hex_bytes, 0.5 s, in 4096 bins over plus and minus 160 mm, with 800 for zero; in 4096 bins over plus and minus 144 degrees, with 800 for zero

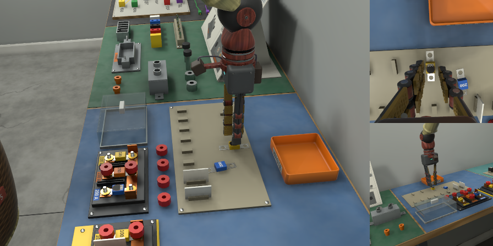R 90 533 719, 0 100 0, 7 0 -100, 26. Camera 583, -2 57 82, 100 4 0

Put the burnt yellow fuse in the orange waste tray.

8017F78EB800800800CDF
